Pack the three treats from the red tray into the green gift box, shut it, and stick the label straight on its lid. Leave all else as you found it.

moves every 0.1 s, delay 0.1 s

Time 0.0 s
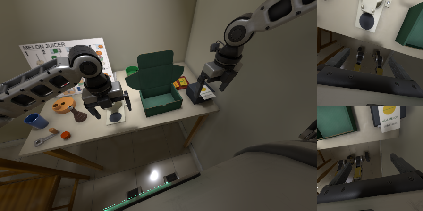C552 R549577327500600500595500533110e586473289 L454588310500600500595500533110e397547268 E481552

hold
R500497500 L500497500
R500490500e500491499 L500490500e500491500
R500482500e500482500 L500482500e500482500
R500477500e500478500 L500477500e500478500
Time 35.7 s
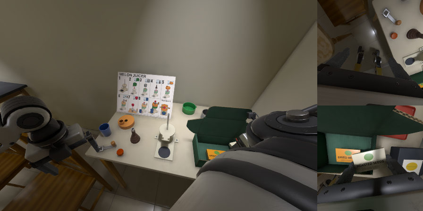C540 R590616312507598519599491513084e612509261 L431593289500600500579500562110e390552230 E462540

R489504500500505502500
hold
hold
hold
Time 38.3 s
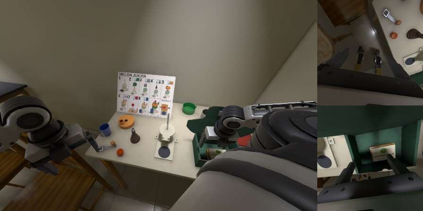C540 R555614316505600504600496494092e611531289 L431593289500600500579500562110e390552231 E462540

R452480512488495500500
R452479512488495500500
R452478512490494501500
R453477511492493502500
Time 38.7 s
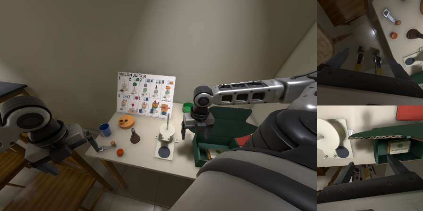C540 R534605322506599486600495503092e596533314 L431593289500600500579500562110e390552231 E462540

R454475511493492502500
R454473511495492503500
R455472511497492504500
R456471511498491504500e462488522
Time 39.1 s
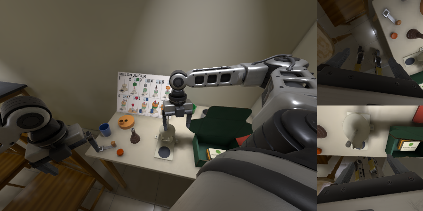C540 R513593326504597478599499515092e580530328 L431593289500600500579500562110e390552230 E462540

R457470512499491504500
R457471514501491504500
R457473516503490504500
R456473518504490504500
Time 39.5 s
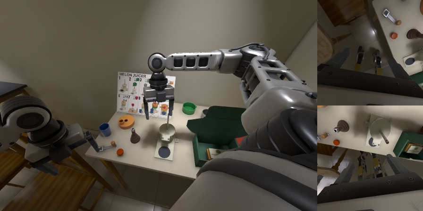C540 R494580332502597478596505529092e562525335 L431593289500600500579500562110e390552231 E462540

R456475521506490504500
R456476524508490505500
R457477526509490505500e461485502
R457479527510490504500e461484499
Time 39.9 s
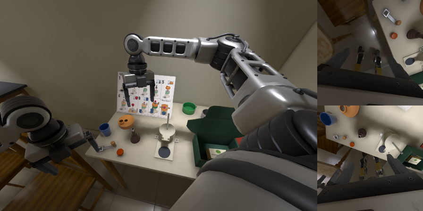C540 R474569342498599487589507544092e544519338 L431593289500600500579500562110e390551231 E462540

R457480530512490504500
R458481531513490504500
R459481531513490503500
R461482529512490503500
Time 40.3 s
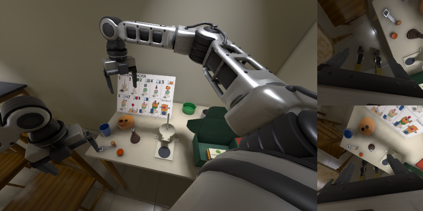C540 R455560355494600504581503559092e526515335 L431593289500600500579500562110e390552230 E462540

R470487522510493502500
R481492515507496501500
R492496508503498501500
R498499503501499501500
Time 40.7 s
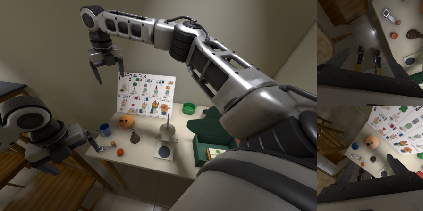C540 R444555363491598515575497566092e516513332 L431593289500600500579500562110e390552231 E462540

hold
hold
hold
B499500495
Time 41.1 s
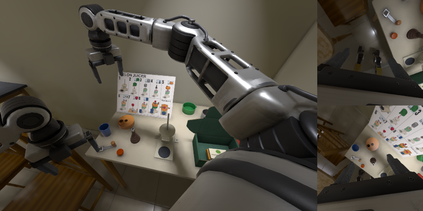C540 R444555363490598515574497567092e516513332 L431593289500600500579500562110e390552231 E462540

B498500487
B497500478
B496500469
R501500500 B495500461
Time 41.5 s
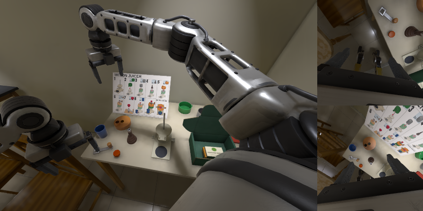C540 R444555363490598515575497567092e517513332 L431593289500600500579500562110e391552230 E462540

L501500501 B494500453
R501499500 B493501446
R501499501 B493501440
B492500434
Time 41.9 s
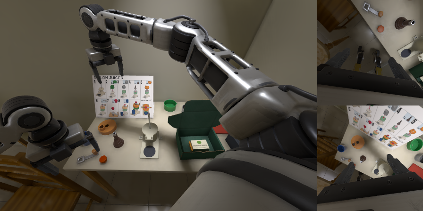C540 R444554363490598515575497567092e517513332 L431593289500600500579500562110e391552231 E462540

R501500500 B491500429
B490501426
B490501423
B490501421
